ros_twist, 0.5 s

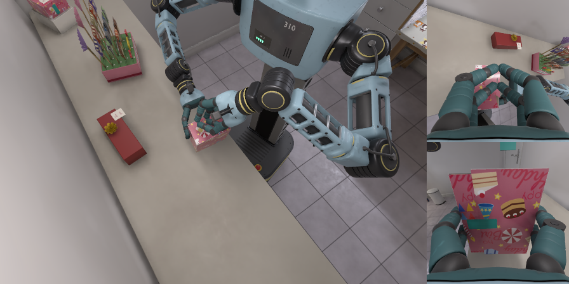R 424 -25 1003, 36 90 -25, 93 -38 -2, 112, tips 19 -63 131, 19 66 131, -19 66 130, -19 -63 131. L 464 20 1143, 38 -59 -71, -32 -80 50, 0, tips 19 8 130, 19 -6 130, -19 -8 130, -19 6 130. Base. Camera 683 261 1680, -31 -30 -90, -67 75 -2

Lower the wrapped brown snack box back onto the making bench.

right_twist: {linear: {x: 0.000, y: 0.001, z: 0.001}, angular: {x: 0.00, y: 0.00, z: 0.00}}
right_gripper: {position: 0.098}
right_thumb: {thumb_x: 0.000, thumb_y: 0.000, thumb_z: 0.000}
right_index: {index_x: 0.000, index_y: 0.000, index_z: 0.000}
right_middle: {middle_x: 0.000, middle_y: 0.000, middle_z: 0.000}
right_ring: {ring_x: 0.000, ring_y: 0.000, ring_z: 0.000}
left_twist: {linear: {x: 0.003, y: -0.001, z: -0.016}, angular: {x: -0.01, y: 0.04, z: 0.00}}
left_gripper: {position: 0.000}
left_thumb: {thumb_x: 0.000, thumb_y: 0.000, thumb_z: 0.000}
left_index: {index_x: 0.000, index_y: 0.000, index_z: 0.000}
left_middle: {middle_x: 0.000, middle_y: 0.000, middle_z: 0.000}
left_ring: {ring_x: 0.000, ring_y: 0.000, ring_z: 0.000}
cmd_vel: {linear: {x: 0.000, y: 0.000}, angular: {z: 0.000}}
